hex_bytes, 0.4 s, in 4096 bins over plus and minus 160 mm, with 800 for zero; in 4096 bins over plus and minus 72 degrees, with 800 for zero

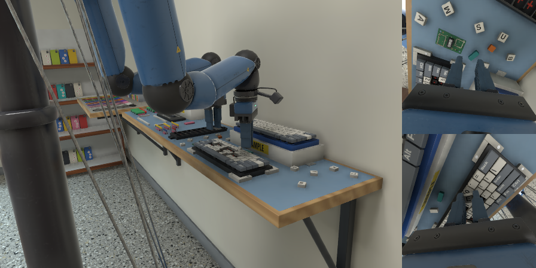R 121 254 825, 0 100 -1, -34 -1 -94, 17. L 33 254 1056, 0 100 -1, 78 1 62, 27. Base. Camera 319, -1 26 97, 100 6 0

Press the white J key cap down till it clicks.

4CC59A8068037FB4B8DB68BDB5E8137FF80278FB5B800800800
